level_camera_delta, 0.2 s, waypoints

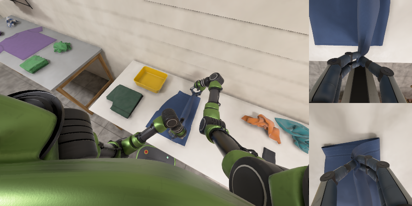R 360 763 509, 1 100 0, 85 -1 -52, 0, tips 0 -16 143, 12 0 145, -12 0 145. L 135 703 142, 0 100 0, 85 0 -52, 0, tips 0 5 144, 12 -8 146, -12 -7 146. Base. Camera 1665, 0 88 48, 100 0 0

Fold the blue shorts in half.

R500500500500500500500t500521490i500483491m500483490 L500500500500500500500t500476485i500520490m500519490 B518550477
